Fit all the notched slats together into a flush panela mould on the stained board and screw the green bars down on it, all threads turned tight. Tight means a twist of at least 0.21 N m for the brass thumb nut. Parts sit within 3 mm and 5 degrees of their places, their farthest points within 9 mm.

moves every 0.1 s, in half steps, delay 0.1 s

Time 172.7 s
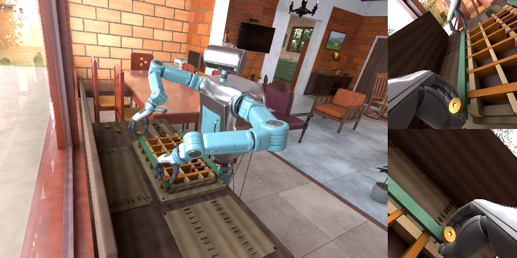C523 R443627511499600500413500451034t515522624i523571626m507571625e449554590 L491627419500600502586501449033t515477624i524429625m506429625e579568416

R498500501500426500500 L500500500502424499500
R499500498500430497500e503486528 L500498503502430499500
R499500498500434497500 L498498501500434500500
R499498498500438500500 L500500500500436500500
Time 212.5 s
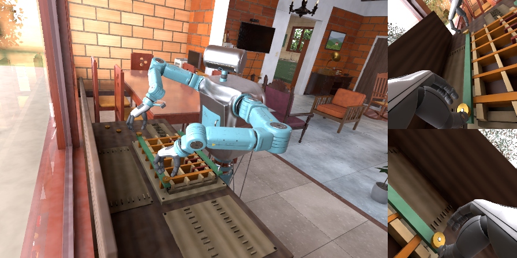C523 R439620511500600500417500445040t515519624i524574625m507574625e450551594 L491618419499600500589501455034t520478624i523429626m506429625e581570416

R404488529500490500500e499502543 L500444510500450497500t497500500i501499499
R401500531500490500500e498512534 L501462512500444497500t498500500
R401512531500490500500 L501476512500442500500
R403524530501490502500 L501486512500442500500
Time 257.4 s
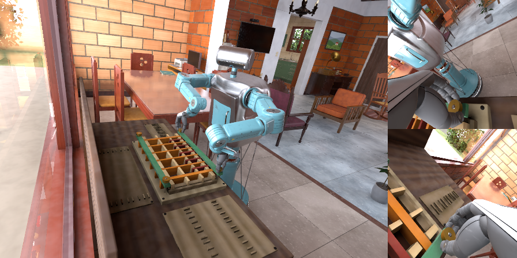C523 R498628539499600500440499580023t515528624i524566625m506565625e492567584 L547628447500600500461500408023t514472624i524436625m507433625e593570459

R497500500500496497500t503510498m500497499 L493500500500496500500t500493499
R497500500500492497500t501504499i500498500m500499500 L490498500500492500500t500497499i500502499m500503499
R497500500500486500500t500499500i500501500m500501500 L491498502500488503500t500501500i500499500m500499500
R497500500500480500500 L493498500500480503500
R497500500500460500500t500498500i500502500m500502500e485504514 L496498501500460500500t499502500i499499500m500499500
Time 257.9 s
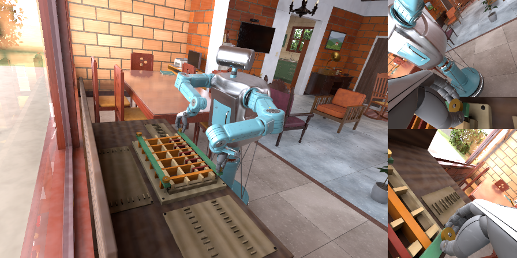C523 R498628539500600500435500576024t515527624i524566625m506566625e492566585 L546628447500600500465500406024t515472624i525434625m507432625e593570459

R498500501500438497500t500498500i500503500m500502500 L497500500500438500500t499503500i499499500m500498500
R500500500500418497500t500497500i500504500m500504500e465504536 L500500500500416500500i499499500m500497500
R500500500500404500500t500497500i500502500m500503500e457510547 L502500499500404500500
R501502502500400500500 L502500499500398500500i500500499
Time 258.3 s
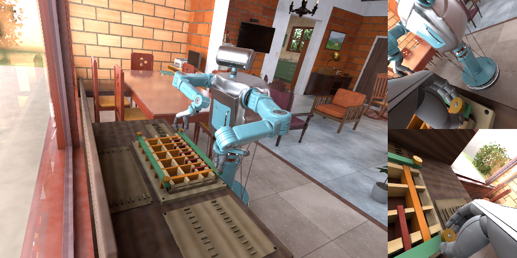C523 R498628539500600500410500543030t515524625i524569625m506569625e487566590 L545628447500600500507500400029t514475624i524431626m507430625e602570458

R501500502500400500500e456476562 L500498500501398502500
R500500500500398500500i500501500 L501498502501398502500
R500500500500398500500 L501500502500398500500i500499500
R500500503500400500500m501501500 L501500502500400500500t501501501i500498501
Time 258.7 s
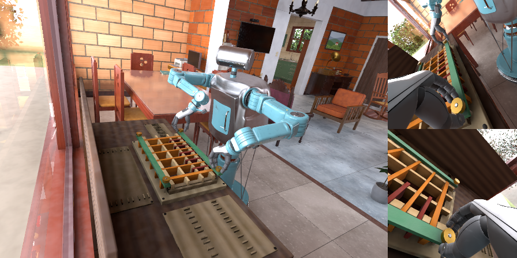C523 R498628539500600500405500470033t515522625i524570625m506571625e478563603 L545627447500600500573499432031t514476624i524431625m507429625e622571462

R498500501502402499500 L501500502501402502500
R498500501500408497500 L500498500500408503500
R498500501499416498500e483492565 L498500501501414502500t501501500i500499500e535504521
R498502501499422498500 L498500501501420502500
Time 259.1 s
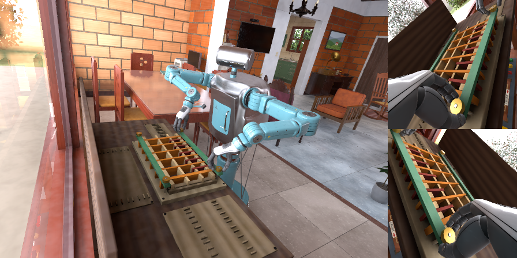C523 R498628539500600500448500415034t515522625i524571625m507572625e471563620 L546628447501600499600499496033t514477624i524429626m507429625e636570468

R497500500502426499500 L500500500500424500500
R499500498500436500500t500506500i500495500m500495500 L500502500500434500500t500495500i500505500m499505500
R499498498499452498500 L499500498501452502500
R499500498499472498500t500506500i500495500m500495500 L499498498500470500500t500495500i500505500m500505500
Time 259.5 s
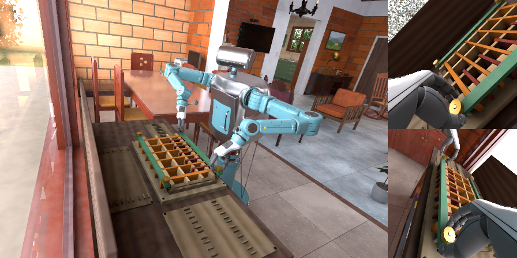C523 R498628539500600500499500400033t515523625i524570625m507571625e469560628 L546628448501600500587500548032t515477624i524430625m507429625e638571469

R499500498500488500500t500505500i500495500m500495500 Lt500501500i500506500m500505500
Rt500500499i499500500m500495500 L499500498500496500500i500505500m500505500
Rt500502500i499499500m500499500 Li500506500m500501500
Rt501511497i499495498m499497498 Lt501494499i499502499m500502499
